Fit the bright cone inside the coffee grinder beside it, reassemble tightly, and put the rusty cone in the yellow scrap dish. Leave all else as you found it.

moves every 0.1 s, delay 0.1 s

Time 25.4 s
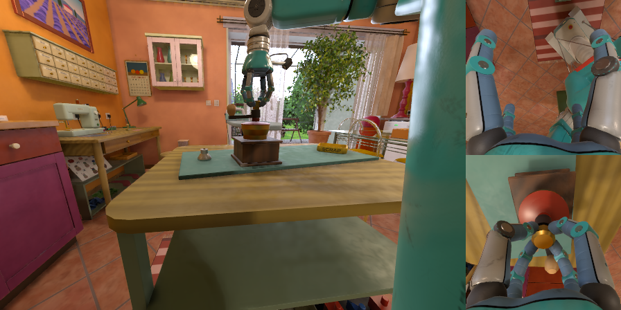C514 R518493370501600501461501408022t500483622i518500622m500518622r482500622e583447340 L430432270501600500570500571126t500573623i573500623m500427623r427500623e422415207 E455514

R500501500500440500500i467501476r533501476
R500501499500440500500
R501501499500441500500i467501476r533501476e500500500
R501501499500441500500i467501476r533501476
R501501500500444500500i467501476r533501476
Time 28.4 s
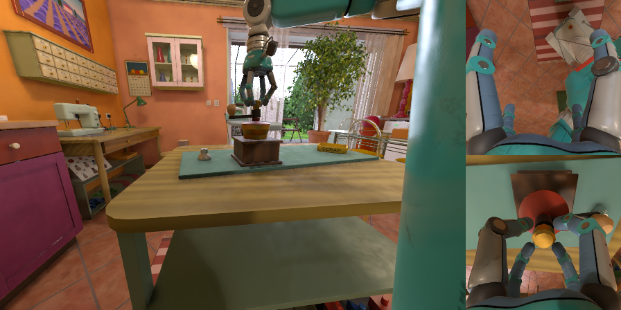C514 R518493370502600501428501569037t500475623i525500623m500526623r475500623e583445339 L430432270501600500570499571126t500573623i573500623m500427623r427500623e422415207 E455514

R501501499500560500500e500495498
R501501499500560500500
R500500500501560500500
R501501500500561500500
R501501500500561501500e500495497
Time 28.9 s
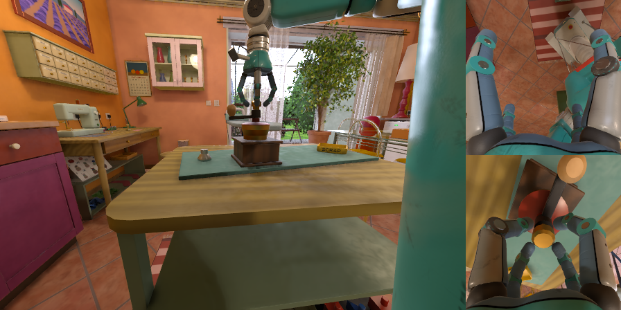C514 R518493370502600500530500596037t500475623i525500623m500526623r475500623e583444339 L430432270501600500570500571126t500573623i573500623m500427623r427500623e422415207 E455514

R501500499501560501500
R500500499501560500500
R501501499500560500500
R500501499500561500500
R500500499500556501500e500496498
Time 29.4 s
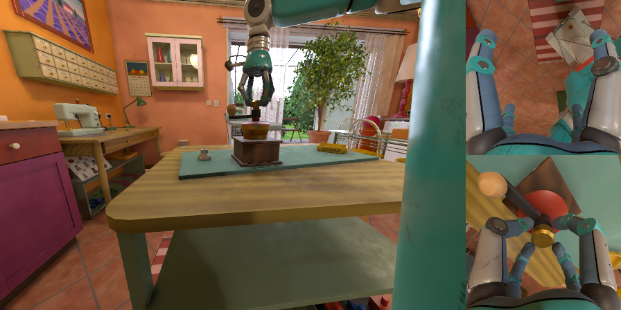C514 R518493370501600500599499516037t500475623i525500623m500526623r475500623e583443338 L430432270501600500570500571126t500573623i573500623m500427623r427500623e422415207 E455514

R500500499501536501500
hold
R501502500500502499500
hold
R501501499500500500500
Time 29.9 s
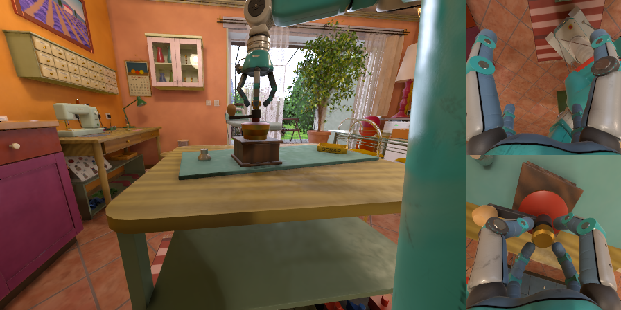C514 R518493370501600501599499484037t500475623i525500623m500526623r475500623e583442338 L430432270501600500570500571126t500573623i573500623m500427623r427500623e422415207 E455514

hold
Rt500503500i497500500m500497500r503500500
R500501500500499500500t500504500i496500500m500496500r504500500
R500501500500498500500t500504500m500496500
R501501499500497500500t500504500i496500500m500496500r504500500
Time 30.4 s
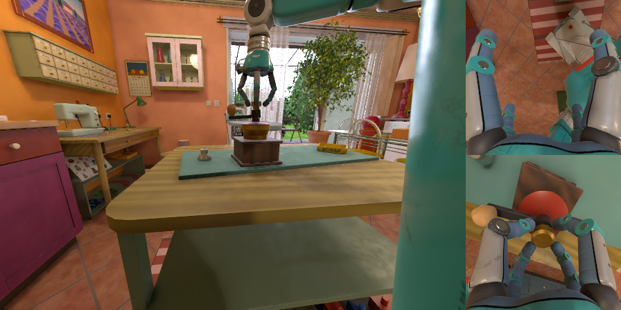C514 R518493370501600501599499486031t500478623i522500623m500522623r478500623e583442338 L430432270501600500570500571126t500573623i573500623m500427623r427500623e422415207 E455514

R501501499500496500500t500504500i496500500m500496500r504500500
R501501499500489500500t500502500i496500500m500496500r504500500
R501501499500479500500t500499500i496500500m500496500r504500500
R501501499500463500500t500505498i494500497m500494497r506500497
R501501499500449500500t500516492i479500489m500480489r521500489
